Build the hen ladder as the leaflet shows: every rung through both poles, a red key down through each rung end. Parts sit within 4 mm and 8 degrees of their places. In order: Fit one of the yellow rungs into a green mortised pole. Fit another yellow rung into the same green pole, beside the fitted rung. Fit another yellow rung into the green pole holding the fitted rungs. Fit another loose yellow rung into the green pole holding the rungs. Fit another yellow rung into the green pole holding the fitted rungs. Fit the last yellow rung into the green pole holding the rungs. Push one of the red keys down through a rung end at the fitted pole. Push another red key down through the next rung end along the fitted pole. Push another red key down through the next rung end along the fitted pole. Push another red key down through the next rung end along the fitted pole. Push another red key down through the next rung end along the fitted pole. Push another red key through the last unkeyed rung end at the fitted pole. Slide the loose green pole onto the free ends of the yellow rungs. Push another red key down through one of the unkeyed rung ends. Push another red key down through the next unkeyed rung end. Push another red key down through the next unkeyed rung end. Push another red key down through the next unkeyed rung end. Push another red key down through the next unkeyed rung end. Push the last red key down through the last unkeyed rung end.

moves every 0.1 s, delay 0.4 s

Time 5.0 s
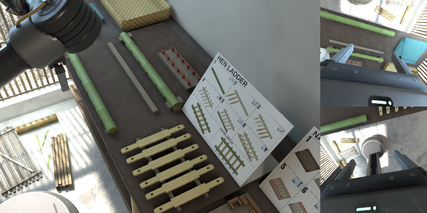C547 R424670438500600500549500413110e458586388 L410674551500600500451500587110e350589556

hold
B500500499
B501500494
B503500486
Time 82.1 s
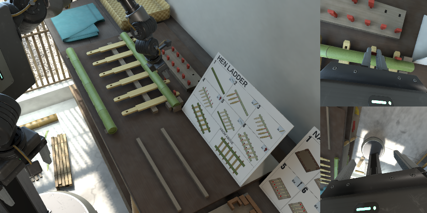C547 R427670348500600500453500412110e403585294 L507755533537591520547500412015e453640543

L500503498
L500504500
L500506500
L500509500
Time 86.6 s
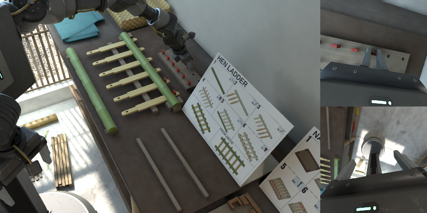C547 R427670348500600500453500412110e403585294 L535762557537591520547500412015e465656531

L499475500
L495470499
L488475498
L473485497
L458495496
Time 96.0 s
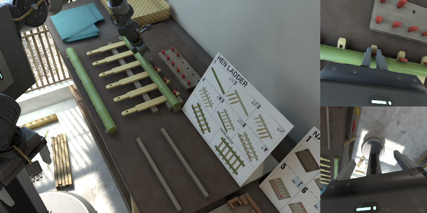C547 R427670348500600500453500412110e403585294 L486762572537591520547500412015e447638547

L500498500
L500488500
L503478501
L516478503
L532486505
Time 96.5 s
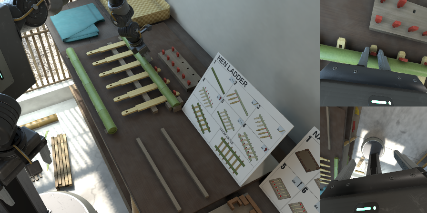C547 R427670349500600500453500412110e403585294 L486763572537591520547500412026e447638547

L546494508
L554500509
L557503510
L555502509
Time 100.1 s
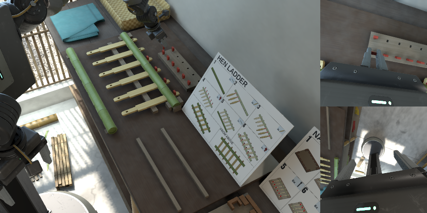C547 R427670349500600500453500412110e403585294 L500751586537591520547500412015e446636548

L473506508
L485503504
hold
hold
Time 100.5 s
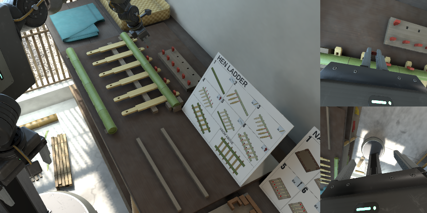C547 R427670348500600500453500412110e403585294 L481754591537591520547500412015e445636548

hold
L500501499
L499503498
L499503498
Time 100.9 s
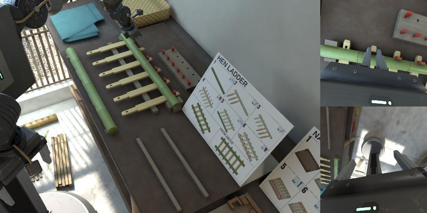C547 R427670349500600500453500412110e403585294 L475755593537591520547500412015e445638548

L500503499
L500506499
L500509499
L500513500
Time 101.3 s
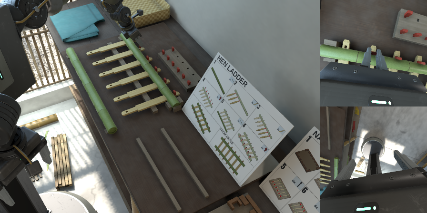C547 R427670349500600500453500412110e403585294 L475756592537591520547500412015e445638548

L500514501
L499511500
L499504500
hold
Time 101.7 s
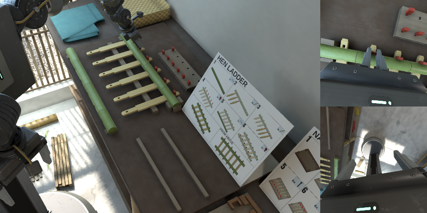C547 R427670348500600500453500412110e403585294 L475758592537591520547500412015e446641548

hold
L500501500500500500511
hold
hold
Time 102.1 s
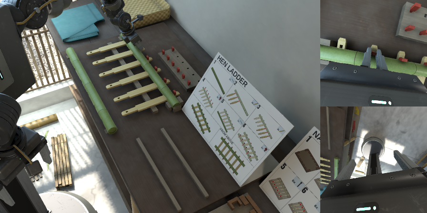C547 R427670348500600500453500412110e403585294 L475762592537591520547500412015e447645546

hold
L500497500
L500487500
L502478500
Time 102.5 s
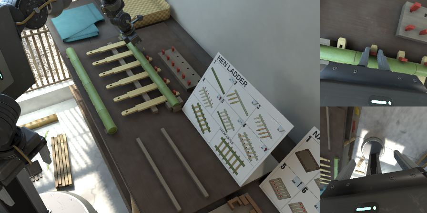C547 R427670349500600500453500412110e403585294 L475763592538590520547500412026e447646546

L513479499
L527486497
L539494497
L547499498
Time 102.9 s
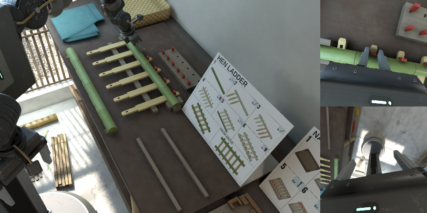C547 R427670349500600500453500412110e403585294 L475760592537591520547500412026e446640548

L551502497
L551502497
L549501497500500500500
L544500497
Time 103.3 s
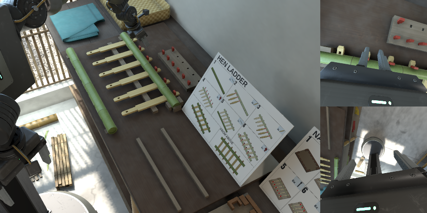C547 R426670348500600500453500412110e403585294 L487754591538591520547500412026e447639547

L537500498
L527500499
L514500499
hold
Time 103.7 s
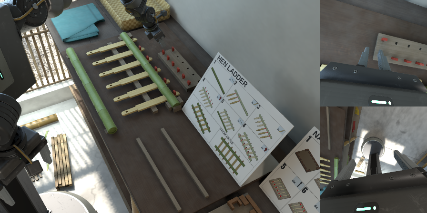C547 R427670349500600500453500412110e403585294 L508755591537591519547500412026e453648542

hold
hold
hold
L500509500
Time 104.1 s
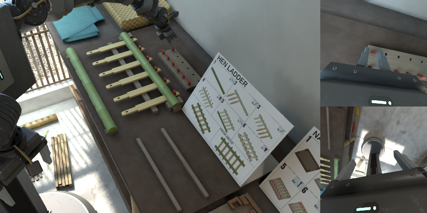C547 R427670349500600500453500412110e403585294 L518755590537591520547500412026e456653539

L500517501
L499518500
L499512501
L500506500
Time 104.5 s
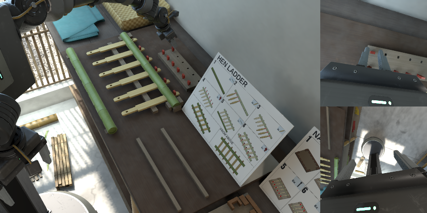C547 R427670348500600500453500412110e403585294 L517755590537591520547500412026e456654538

hold
hold
L500499500500500500474
hold
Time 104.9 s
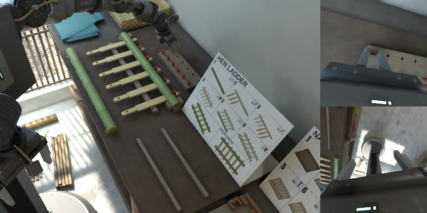C547 R427670349500600500453500412110e403585294 L517762590537591520547500412026e456663535

hold
hold
L500498500
L500487500
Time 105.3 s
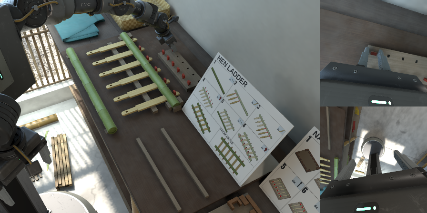C547 R427670348500600500453500412110e403585294 L517762590537591520547500412020e456663535

L499475500
L493470502
L485474505
L469484513
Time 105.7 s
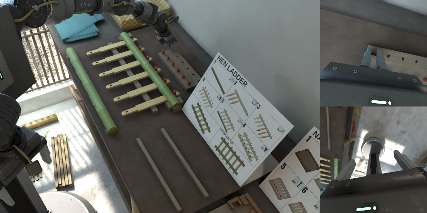C547 R427670349500600500453500412110e403585294 L517762590537591520547500412015e456660536

L455495519
L447501523
L446502523
L447504523
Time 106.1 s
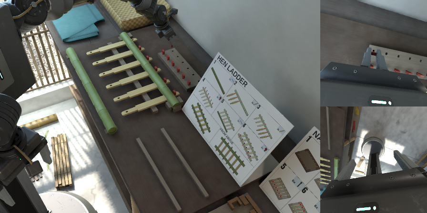C547 R427670348500600500453500412110e403585294 L513751592537591520547500412015e452645543

L447506523
L448509522
L450509521
L458509517
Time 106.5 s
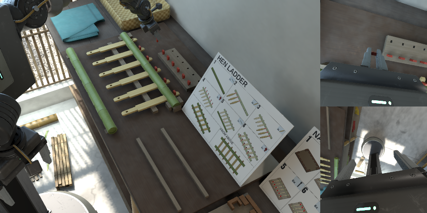C547 R427670349500600500453500412110e403585294 L492751601537591520547500412015e446643547

L469506513
L483503507
hold
hold
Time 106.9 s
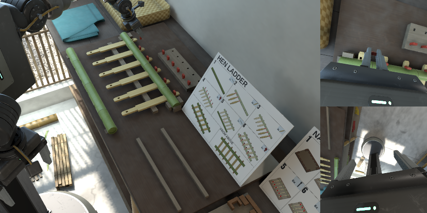C547 R427670348500600500453500412110e403585294 L471754610537591520547500412015e440653548

hold
hold
hold
L499502500
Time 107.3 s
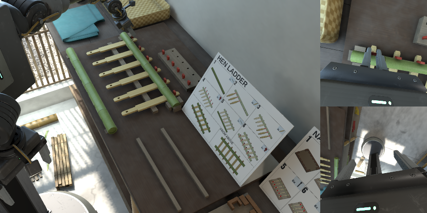C547 R427670349500600500453500412110e403585294 L465755612537591520547500412015e437656548

L499504499
L499507499
L500509499
L500513500
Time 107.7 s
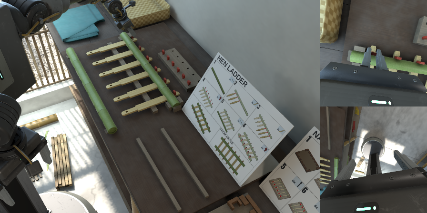C547 R427670349500600500453500412110e403585294 L465756612537591520547500412015e437657548

L500515500
L499510500
hold
L500500500
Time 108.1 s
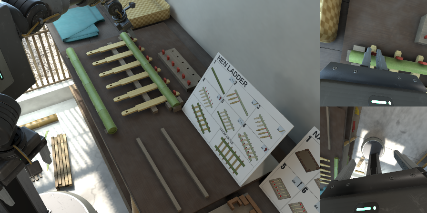C547 R427670348500600500453500412110e403585294 L465759612537591520547500412015e434661548

hold
hold
hold
L500500500500500500511
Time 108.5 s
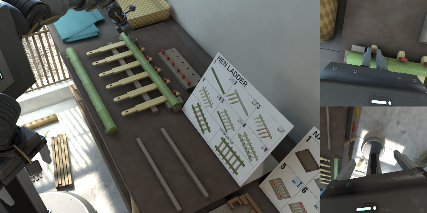C547 R427670349500600500453500412110e403585294 L465762612537591520547500412015e432664547

hold
hold
hold
L500498500
L500488500
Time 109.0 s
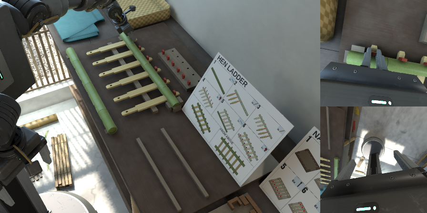C547 R427670349500600500453500412110e403585294 L465762612537591520547500412020e432664547

L499479498500501500540
L495478490501506502540
L489485478501511504532
L485492468501516505500
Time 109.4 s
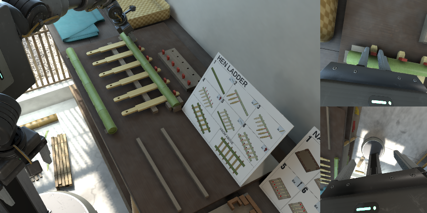C547 R427670349500600500453500412110e403585294 L465761612537591520547500412026e434662548

L482497463501518505500
L481500461502520506500
L481501462502520506500
L482501461501520506500
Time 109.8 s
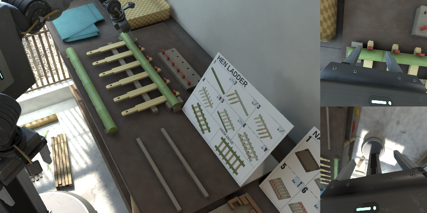C547 R427670348500600500453500412110e403585294 L461754605536592516534503406072e441648548

L481501461501519506500
L481501462501519506500
L481500462501520506500
L481500463501520506500
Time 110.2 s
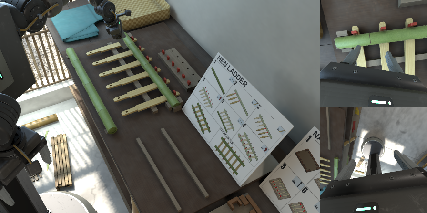C547 R427670349500600500453500412110e403585294 L454754589532594509507508401072e443637549

L481500463502519506500
L481501463502519506500
L481500463501519506500
L481500463501520506500
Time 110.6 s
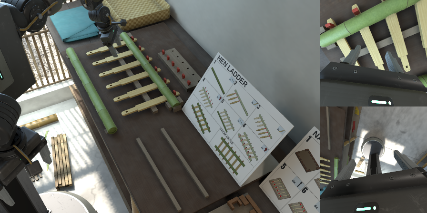C547 R427670349500600500453500412110e403585294 L446754573526597503479509403072e443631549

L481500463502520506500
L480501463502519506500
L480500463501519506500
L481500464501519506500
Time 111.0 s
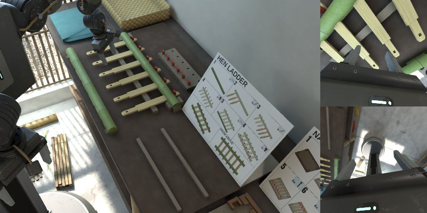C547 R427670348500600500453500412110e403585294 L439755558518598500452509412072e444627549

L481500464502519506500
L481500464502519506500
L481500465501518506500
L485500471501515505500
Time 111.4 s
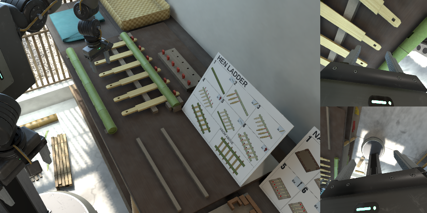C547 R427670349500600500453500412110e403585294 L431755542510600499430506429072e444626549

L489500480501511503500
L494500489
L498500496500502501500
hold
